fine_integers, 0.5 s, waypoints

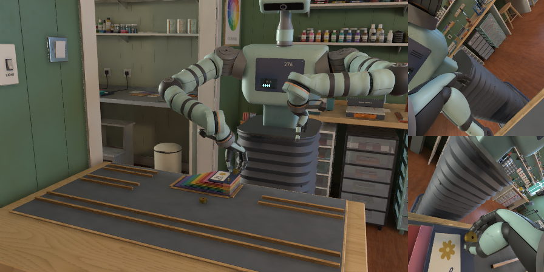R 384 -70 852, 0 0 -100, -80 60 0, 18, tips 13 24 104, 20 55 105, 5 55 105. L 329 131 980, -2 -4 -100, 100 1 -2, 81, tips 13 25 94, 18 -104 95, 3 -104 96. Base. Camera 1516 287 1267, -89 -38 -24, -39 92 2
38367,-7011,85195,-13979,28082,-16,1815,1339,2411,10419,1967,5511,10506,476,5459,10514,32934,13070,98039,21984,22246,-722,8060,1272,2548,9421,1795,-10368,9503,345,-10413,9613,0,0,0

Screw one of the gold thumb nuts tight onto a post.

38217,-6908,85020,-14862,27614,-11,453,1351,2441,10425,1953,5557,10483,474,5492,10491,32917,13038,98053,21980,22239,-718,8060,1264,2512,9444,1789,-10385,9493,347,-10396,9589,-14,9,3
